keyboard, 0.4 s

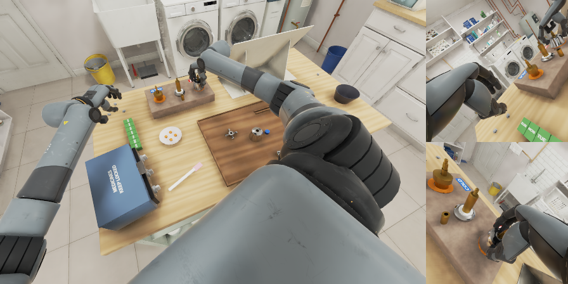R -73 545 717, -6 100 4, -69 -7 72, 48, tips 16 16 124, 27 80 125, 6 81 124, -14 43 56. L -388 486 510, 4 89 46, -8 47 -88, 32, tips 17 -23 124, 26 -71 125, 6 -71 124, -15 -71 121. Base. Head -40 57. Camera 634, 0 83 55, 100 0 0

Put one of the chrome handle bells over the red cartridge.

R> z15 thumb 0 -8 0 index 0 4 0 middle 0 5 0 ring 0 -1 5
